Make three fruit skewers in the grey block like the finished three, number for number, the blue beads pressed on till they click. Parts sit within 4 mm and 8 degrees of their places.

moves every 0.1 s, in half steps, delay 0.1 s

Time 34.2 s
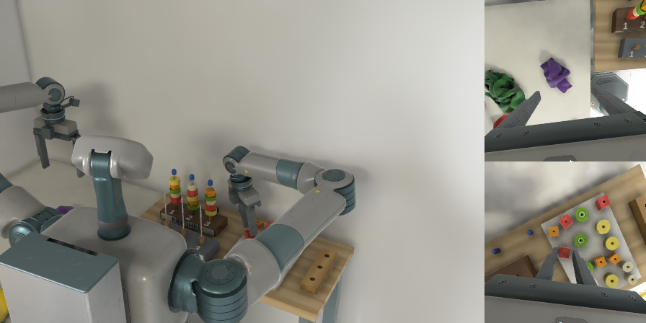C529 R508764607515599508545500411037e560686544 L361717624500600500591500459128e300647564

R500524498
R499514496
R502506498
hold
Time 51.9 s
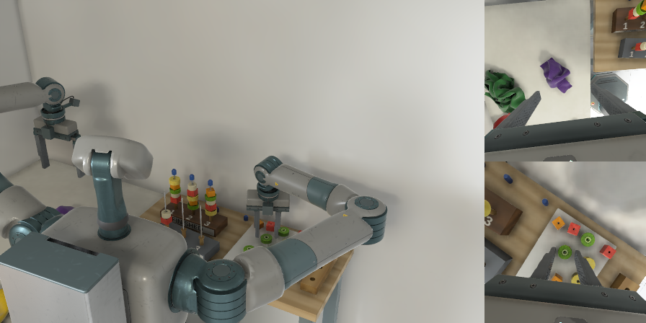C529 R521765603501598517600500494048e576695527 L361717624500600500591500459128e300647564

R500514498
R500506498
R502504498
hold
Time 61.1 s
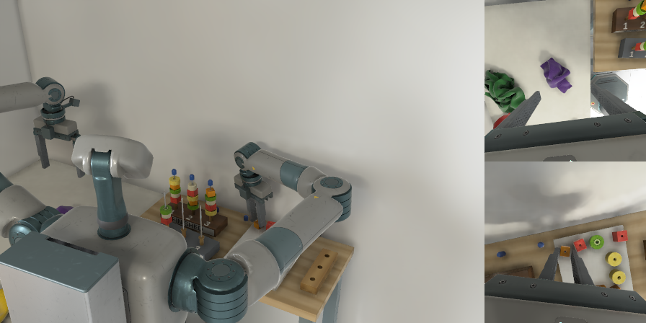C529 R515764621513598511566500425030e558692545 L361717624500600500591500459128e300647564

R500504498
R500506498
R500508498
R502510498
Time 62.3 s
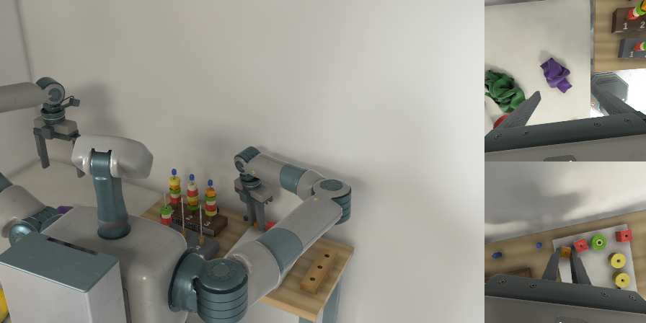C529 R515767620513598511566500425024e558694546 L361717624500600500591500459128e300647564

hold
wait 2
R500462498500498500500
R495424497500496500500
R489386496502494500500
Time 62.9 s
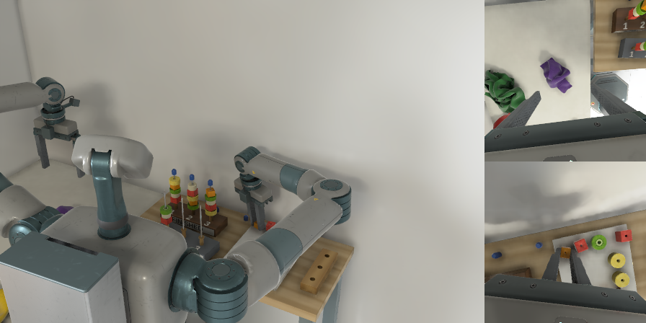C529 R515765621513598511567500426023e558691545 L361717624500600500591500459128e300647564

R481376493500492500500
R466372492500490500500
R452376490500490500500
R433386489500490500500e460428515
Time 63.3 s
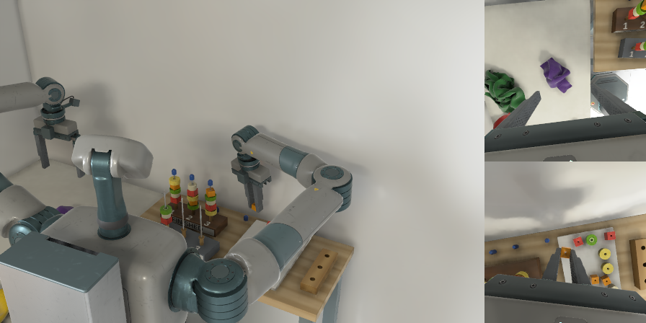C529 R510741620512598513571500429023e556679546 L361717623500600500591500459128e300647564

R418398486500490500500
R402416483500490500500
R391432481500490500500
R381452480500490500500
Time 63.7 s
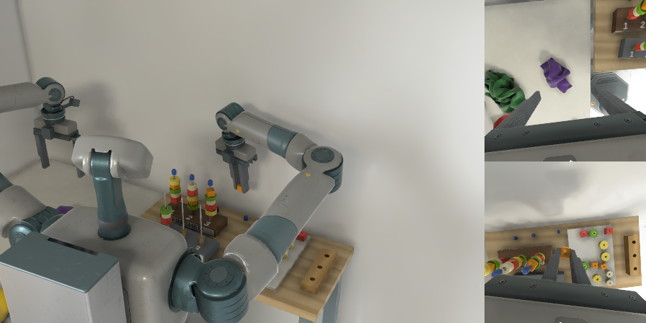C529 R496727618512598513574500433023e547668550 L361717623500600500591500459128e300647564

R375466480500490500500
R370482478500490500500
R370492478500490500500
R370500478500490502500
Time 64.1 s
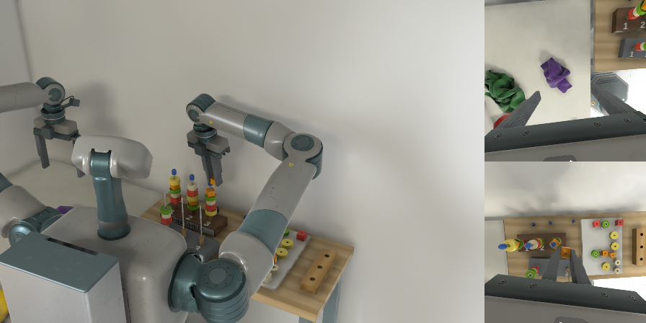C529 R472722615512598514579499438023e533664556 L361717624500600500591500459128e300647564

R370502478500490502500
R375502480500490502500
R383502480500490500500
R405502482
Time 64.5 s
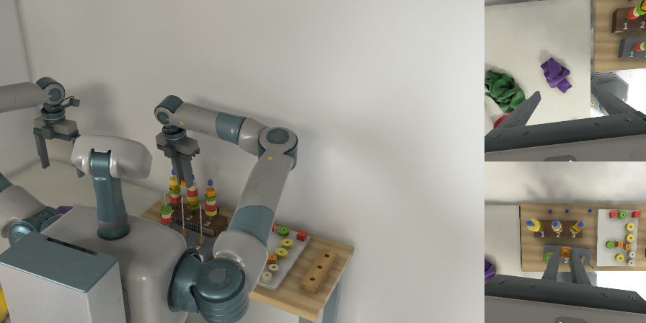C529 R452722612511598514582500443023e518664562 L361717624500600500591500459128e300647564

R430500486
R462500492
R485498497
R497498496500500502500
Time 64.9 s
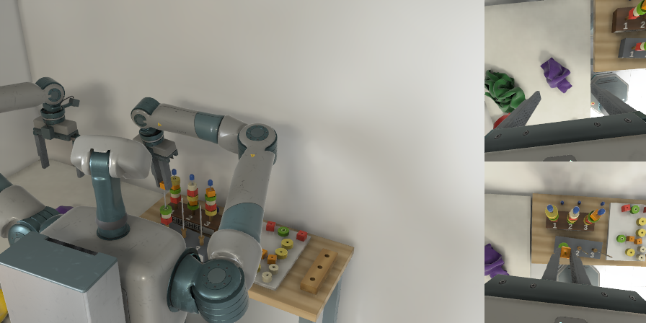C529 R441723610511598515583499444023e510663563 L361717624500600500591500459128e300647564

hold
hold
R502512498
R502526500
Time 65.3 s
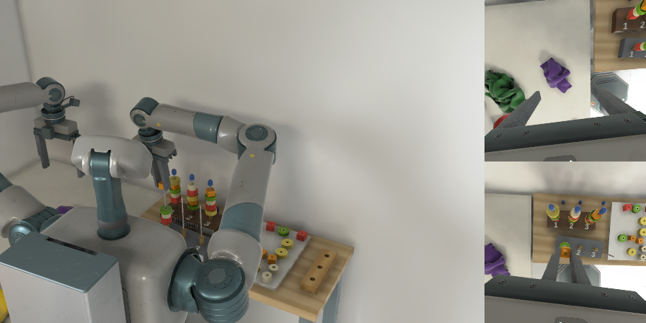C529 R440723610510598515583500444023e510664563 L361717623500600500591500459128e300647564

R502548500
R502562498
R501570496
R499568496
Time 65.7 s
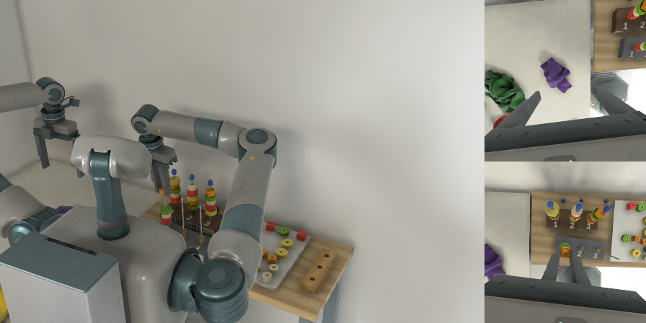C529 R441733610510598515583500444023e511669565 L361717624500600500591500459128e300647564

R500554498
R500538498
R502522498
R501512496
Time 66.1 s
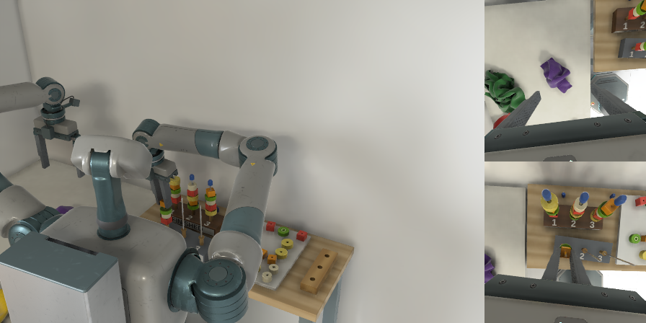C529 R440741610510598515583500444023e512674566 L361717624500600500591500459128e300647564

hold
R502502498500500500512
hold
hold
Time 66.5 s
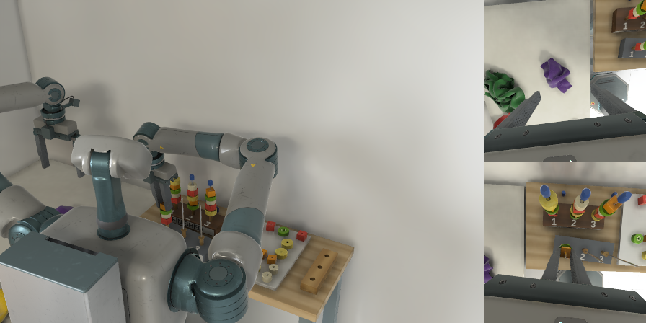C529 R440742610510598515583500444035e512675566 L361717623500600500591500459128e300647564

hold
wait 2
R501460496
R501422496
R505386495
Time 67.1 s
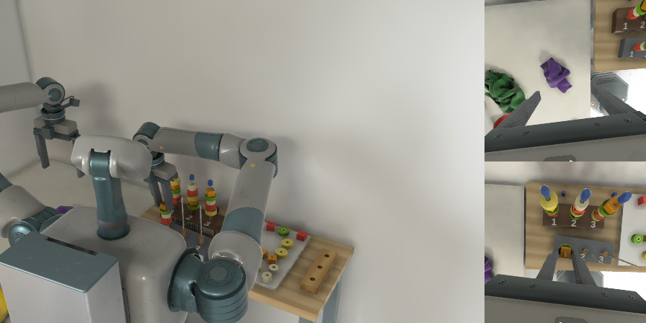C529 R441737610510598514583500444035e512672565 L361717624500600500591500459128e300647564

R515380493
R546406484
R581444476
R610492466
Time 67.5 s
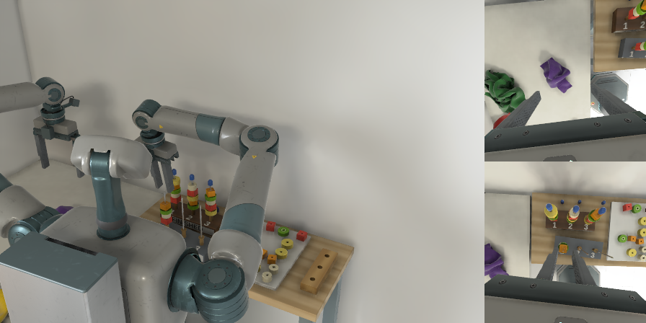C529 R444721609510598515583500444035e517663562 L360717623500600500591500459128e300647564

R622522464
R621540462
R619546463
R617548463
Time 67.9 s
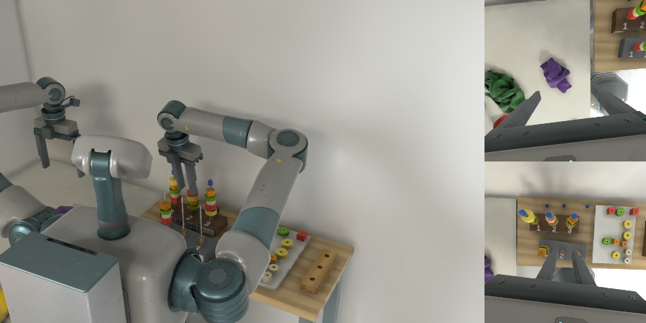C529 R465725603510598515583500444035e537667555 L361717624500600500591500459128e300647564

R619548463500500500513e604534447
R619548463e605534439
R621546462
R619546461
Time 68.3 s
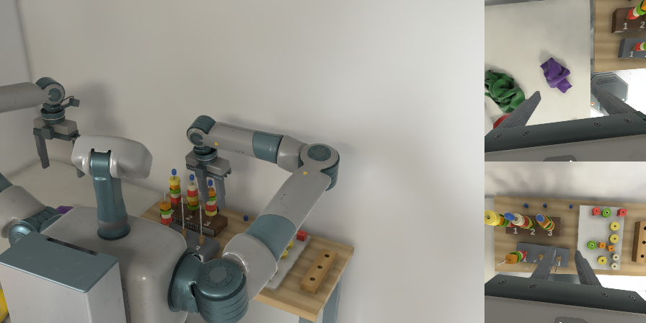C529 R485733598509598515583501445048e556672545 L361717624500600500591500459128e300647564

R619546463
R619546463
R621548462
R621548462
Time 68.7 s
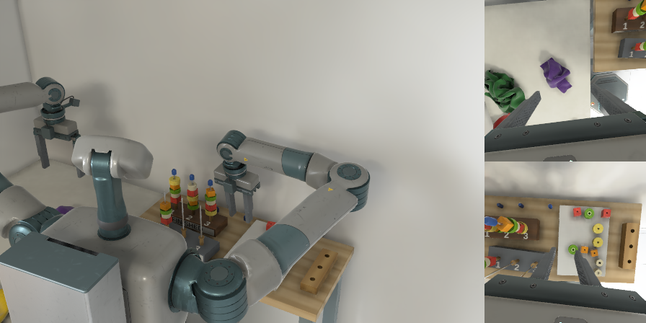C529 R506741592509598515583501445048e571680531 L361717624500600500591500459128e300647564

R619548463
R610552466e559534419
R596556471
R566556480
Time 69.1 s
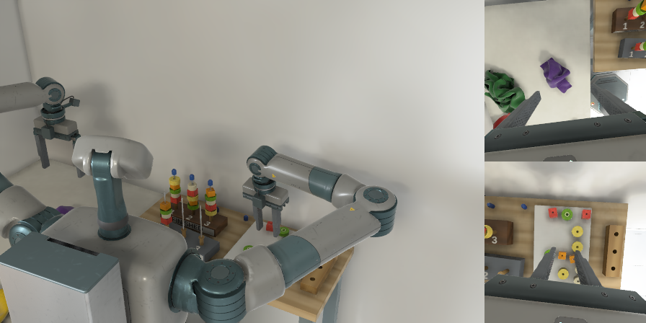C529 R526750586509598515583501445048e583686516 L361717623500600500591500459128e300647564

R534550488
R511532494
hold
hold
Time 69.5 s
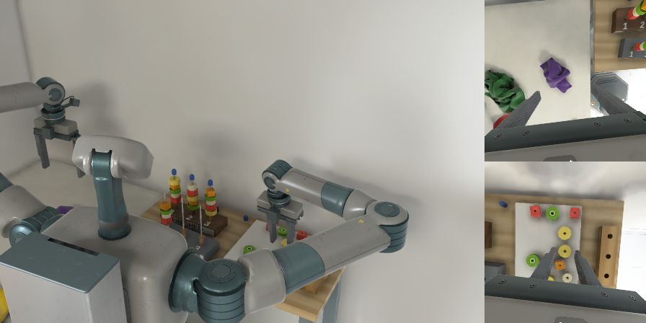C529 R532758584509598515583500445048e585690513 L361717624500600500591500459128e300647564

R500500498
hold
hold
hold
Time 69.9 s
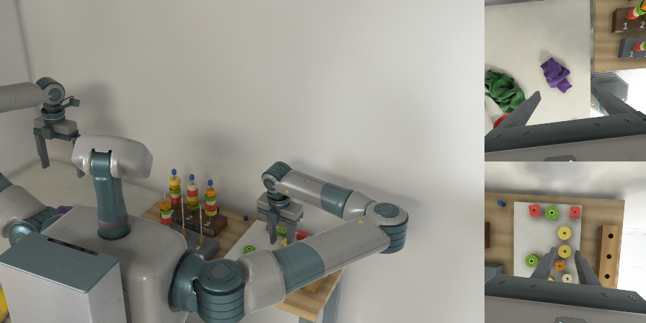C529 R532759584510598515583500444048e585690513 L361717624500600500591500459128e300647564

R502518498
R502536498
R502544498
R500538498
R500524498
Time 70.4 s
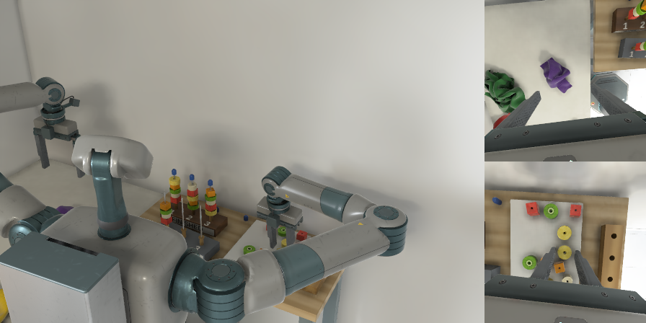C529 R532764584510598515583500444048e585694513 L361717624500600500591500459128e300647564

R499514496
R500506498
R502504498
hold
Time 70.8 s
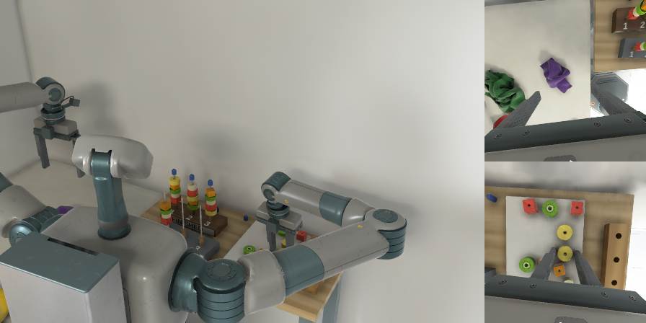C529 R532767584510598515583500444048e585695513 L361717623500600500591500459128e300647564

hold
hold
R500498498500500500485
hold
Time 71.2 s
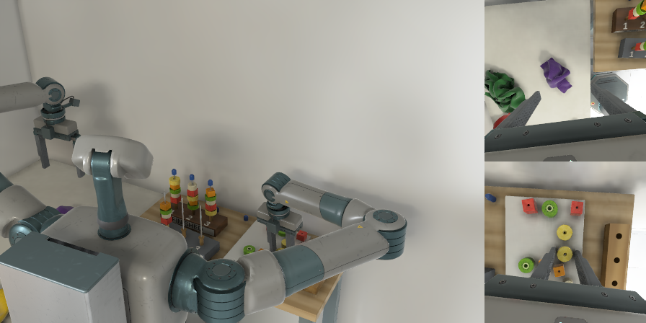C529 R532767584510598515583500444044e585695513 L361717624500600500591500459128e300647564

hold
hold
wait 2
R498460498
R490422500
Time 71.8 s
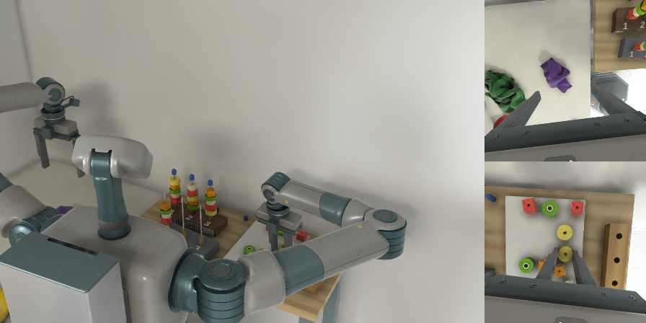C529 R532766584510598515583500444036e585695513 L361717624500600500591500459128e300647564

R473390507e484436523
R451384511
R424396519
R403412527
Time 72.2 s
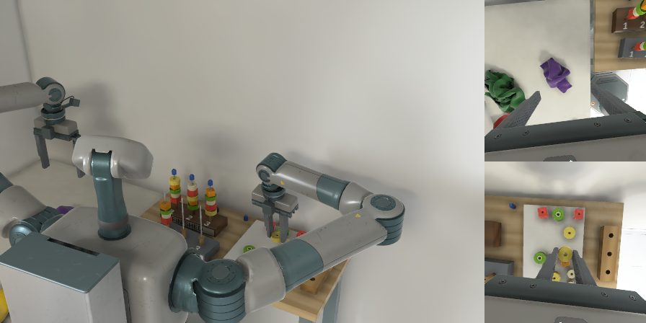C529 R525748586510598515583500444036e581684519 L361717623500600500591500459128e300647564

R388432532
R382444533
R378452534e412460591
R378454532e407458585
